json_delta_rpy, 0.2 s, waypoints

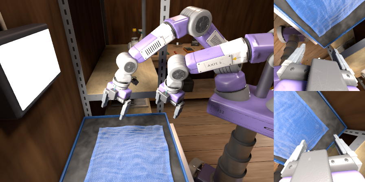R 549 -452 1110, 24 -22 -95, 14 -96 26, 94. L 383 -283 1110, -19 -24 -95, -8 -96 26, 94. Camera 896 23 1529, -63 -60 -49, -67 74 -3

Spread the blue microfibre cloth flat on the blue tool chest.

{"done": true}
